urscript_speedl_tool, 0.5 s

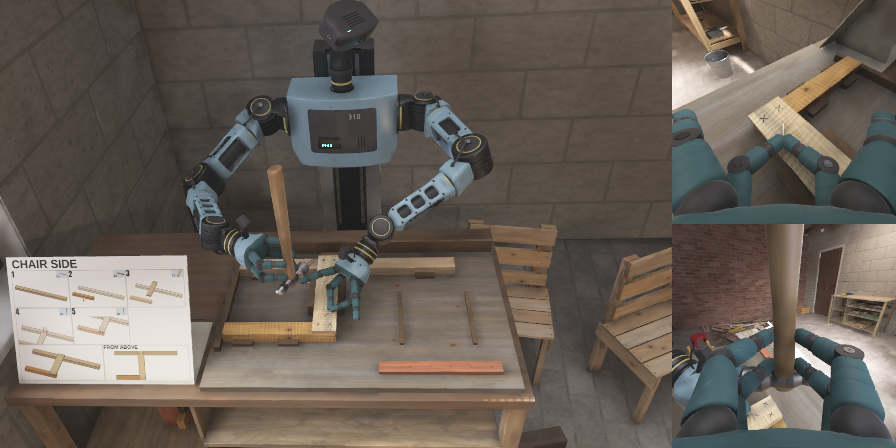R -156 836 935, 82 0 -57, -57 -1 -82, 16, tips 19 -16 130, 19 17 130, -19 17 130, -19 -17 130. L -74 998 971, -60 51 -62, -72 0 70, 112, tips 19 91 116, 19 -91 117, -19 -5 129, -19 4 129. Base. Camera 1083, -4 61 79, 100 6 0

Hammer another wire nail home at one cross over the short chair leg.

speedl(in_tool([0.000, 0.000, 0.000, 0.00, 0.00, 0.00]), a=5) # right
rq_move(252) # right
set_thumb([0.000, 0.000, 0.000]) # right
set_index([0.000, 0.000, 0.000]) # right
set_middle([0.000, 0.000, 0.000]) # right
set_ring([0.000, 0.000, 0.000]) # right
speedl(in_tool([-0.009, 0.011, -0.015, 0.29, -0.03, -0.16]), a=5) # left
rq_move(0) # left
set_thumb([0.000, 0.000, 0.000]) # left
set_index([0.000, 0.000, 0.000]) # left
set_middle([0.000, 0.003, 0.001]) # left
set_ring([0.000, -0.002, 0.001]) # left
set_base([0.000, 0.000, 0.000])
